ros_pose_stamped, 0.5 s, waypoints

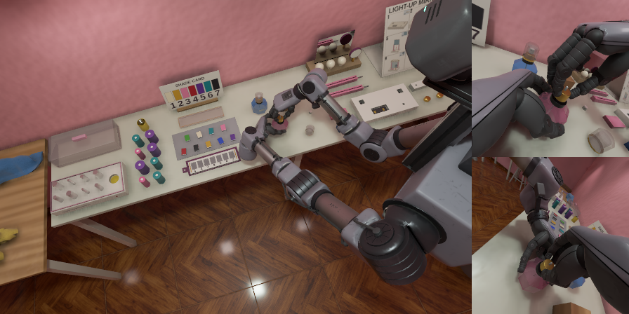R 567 -100 89, 6 9 -99, 58 80 11, 18, tips 14 30 124, 22 64 125, 5 63 125, -11 40 61, -27 38 55. L 570 -99 37, -41 -78 -47, -89 46 0, 61, tips 15 -8 124, 24 -85 125, 5 -84 125, -12 -42 56, -28 -39 51. Base. Camera 164 462 1148, 36 -26 -90, -72 -69 -9
right_pose: {position: {x: 0.5675, y: -0.0996, z: 0.0893}, orientation: {x: 0.308, y: 0.950, z: 0.051, w: 0.015}}
right_gripper: {position: 0.0179}
right_thumb: {thumb_x: 0.0143, thumb_y: 0.0302, thumb_z: 0.1240}
right_index: {index_x: 0.0220, index_y: 0.0636, index_z: 0.1246}
right_middle: {middle_x: 0.0050, middle_y: 0.0627, middle_z: 0.1248}
right_ring: {ring_x: -0.0114, ring_y: 0.0402, ring_z: 0.0611}
right_little: {little_x: -0.0272, little_y: 0.0379, little_z: 0.0553}
left_pose: {position: {x: 0.5699, y: -0.0995, z: 0.0373}, orientation: {x: 0.447, y: -0.732, z: 0.266, w: 0.441}}
left_gripper: {position: 0.0612}
left_thumb: {thumb_x: 0.0149, thumb_y: -0.0083, thumb_z: 0.1245}
left_index: {index_x: 0.0239, index_y: -0.0845, index_z: 0.1253}
left_middle: {middle_x: 0.0050, middle_y: -0.0843, middle_z: 0.1252}
left_ring: {ring_x: -0.0117, ring_y: -0.0423, ring_z: 0.0563}
left_little: {little_x: -0.0276, little_y: -0.0393, little_z: 0.0510}
base: {forward: 0.0000, left: 0.0000, turn_left: 0.000}

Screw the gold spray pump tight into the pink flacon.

right_pose: {position: {x: 0.5685, y: -0.0993, z: 0.0893}, orientation: {x: 0.223, y: 0.973, z: 0.051, w: 0.009}}
right_gripper: {position: 0.0232}
right_thumb: {thumb_x: 0.0143, thumb_y: 0.0278, thumb_z: 0.1238}
right_index: {index_x: 0.0221, index_y: 0.0673, index_z: 0.1248}
right_middle: {middle_x: 0.0050, middle_y: 0.0671, middle_z: 0.1251}
right_ring: {ring_x: -0.0114, ring_y: 0.0402, ring_z: 0.0630}
right_little: {little_x: -0.0272, little_y: 0.0383, little_z: 0.0562}
left_pose: {position: {x: 0.5702, y: -0.0999, z: 0.0374}, orientation: {x: 0.451, y: -0.730, z: 0.268, w: 0.439}}
left_gripper: {position: 0.0467}
left_thumb: {thumb_x: 0.0160, thumb_y: -0.0315, thumb_z: 0.1214}
left_index: {index_x: 0.0230, index_y: -0.0742, index_z: 0.1247}
left_middle: {middle_x: 0.0050, middle_y: -0.0721, middle_z: 0.1232}
left_ring: {ring_x: -0.0116, ring_y: -0.0424, ring_z: 0.0562}
left_little: {little_x: -0.0272, little_y: -0.0390, little_z: 0.0517}
base: {forward: -0.0003, left: -0.0005, turn_left: 0.001}
